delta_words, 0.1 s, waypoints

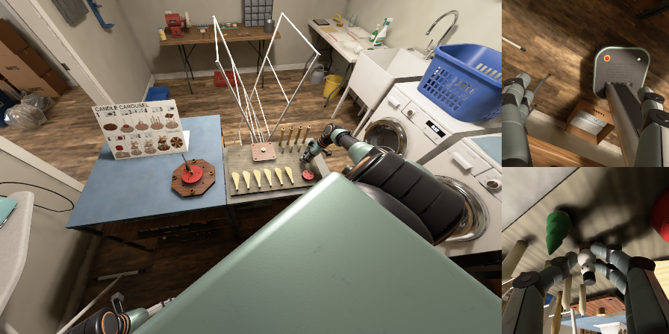R 300 747 586, -32 94 13, -37 0 -93, 15, tips 0 -17 146, 12 15 147, -12 16 147. L -310 673 -91, -4 100 -2, 81 4 59, 126, tips 0 75 145, 12 -74 147, -12 -74 147. Base. Camera 1597, 0 82 57, 100 0 0

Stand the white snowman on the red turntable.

R right 0 cw 1 close 15t500507497i500498498m500495498 L right 0 B500500500
